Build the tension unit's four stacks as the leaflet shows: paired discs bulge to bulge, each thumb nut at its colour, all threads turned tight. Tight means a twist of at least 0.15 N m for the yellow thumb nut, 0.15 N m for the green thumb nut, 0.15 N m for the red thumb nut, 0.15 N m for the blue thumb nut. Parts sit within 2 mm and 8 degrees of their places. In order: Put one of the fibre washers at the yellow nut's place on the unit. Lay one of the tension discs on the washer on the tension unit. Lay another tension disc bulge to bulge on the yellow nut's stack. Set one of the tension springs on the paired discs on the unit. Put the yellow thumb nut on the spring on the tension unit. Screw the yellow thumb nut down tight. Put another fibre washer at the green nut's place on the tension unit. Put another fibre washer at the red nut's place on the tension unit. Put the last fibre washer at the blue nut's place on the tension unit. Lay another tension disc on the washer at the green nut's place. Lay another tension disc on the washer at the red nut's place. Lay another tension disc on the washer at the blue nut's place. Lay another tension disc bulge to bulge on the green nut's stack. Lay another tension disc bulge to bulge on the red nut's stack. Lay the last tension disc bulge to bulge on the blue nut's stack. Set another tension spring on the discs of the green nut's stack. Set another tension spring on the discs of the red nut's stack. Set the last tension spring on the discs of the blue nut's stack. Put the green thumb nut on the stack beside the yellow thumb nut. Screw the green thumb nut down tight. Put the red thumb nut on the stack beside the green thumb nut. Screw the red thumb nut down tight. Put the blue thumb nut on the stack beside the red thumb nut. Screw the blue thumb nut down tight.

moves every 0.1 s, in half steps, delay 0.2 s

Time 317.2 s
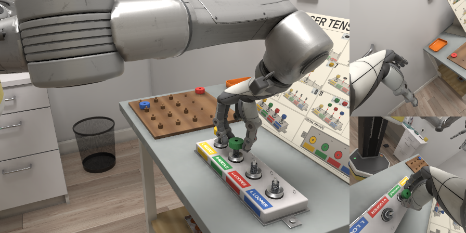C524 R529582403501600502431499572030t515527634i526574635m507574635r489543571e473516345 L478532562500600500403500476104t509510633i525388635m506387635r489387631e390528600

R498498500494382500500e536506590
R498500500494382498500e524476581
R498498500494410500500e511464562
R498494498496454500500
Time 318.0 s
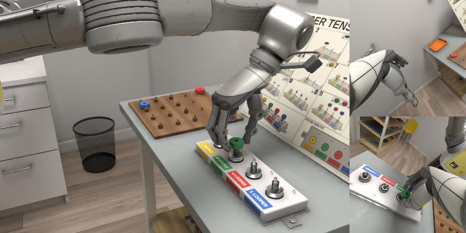C524 R529581404500600501405500468030t515527634i526574635m507574635r489543571e483513369 L477532563500600500403500476104t509510633i525388635m506387635r489387631e390528600

hold
Rt501503500i500496500m500497500
R500498500500502500500t501504500i500495500m500495500
R500498500500504500500t501504500i500495500
R498498498500506500500t501504500i500495500m500495500
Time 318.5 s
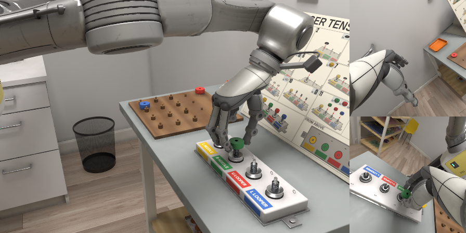C524 R529582404500600501405501468029t515528634i526573635m507573635r489543571e483513368 L477532562500600500403500476104t509510633i525388635m506387635r489387631e390528600

R498498498500514500500t500501500i500499500m500500499
R500498498500530500500t500505499i499497499m500497499
R500500498500564500500t501512497i499495498m500494498r500500497e496502490
R498500498500596500500t501516495i498492497m500491497
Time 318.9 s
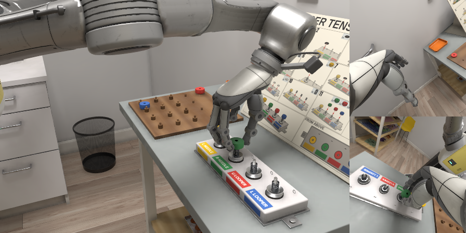C524 R530581404500600500403500475023t515531634i526569636m507571635r489543571e483514369 L477531562500600500403500476104t509510633i525388635m506387635r489387631e390528600

R498498498502614500500t501515495r500500497e482494447
R498498496502618500500t501515496i498491498m499490497r500500497
R498498496502618500500t501515496r500500497e458478418
R498498498502618500500t501515496r500500497
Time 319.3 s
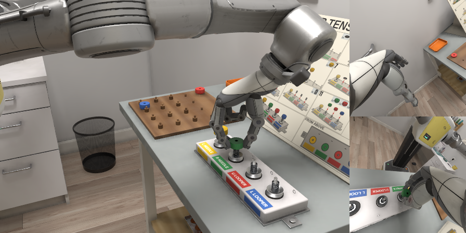C524 R530582404500600500409500540020t516533634i526568635m507570635r489543567e480513362 L477532562500600500403500476104t509510633i525388635m506387635r489387631e390528600

R498498498502618500500t501515495r500501497e438466413
R498498498502618498500t501515495i499491497r500501497
R498498498502620498500t501515495e431448433
R498500498502616498500t501515495r500501498
